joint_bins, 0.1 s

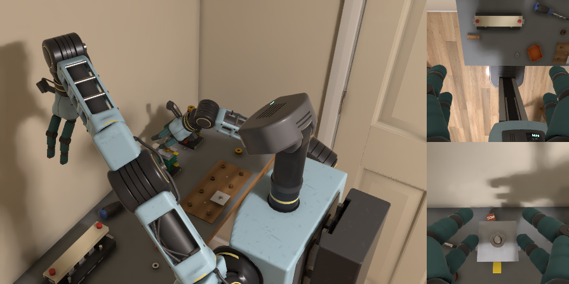R joints 23 49 -16 103 38 -66 113, 608 -349 155, 71 0 -71, 0 -100 0, 54, tips 19 -35 131, 19 35 131, -19 31 131, -19 -32 131. L joints 144 2 -138 39 -26 111 -65, 505 119 514, 0 0 -100, 0 -100 0, 112, tips 19 66 131, 19 -66 131, -19 -66 131, -19 66 131. Torso joints 705. Base. Camera -214 786 1302, 38 -67 -64, -86 -51 3

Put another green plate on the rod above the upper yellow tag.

126 127 127 126 126 131 128 125 128 128 128 128 128 128 128 128 128 128 128 128 128 128 128 128 128 128 128 255 128 128 128 128 128 128 128 128 128 128 128 128 128 128 128 128
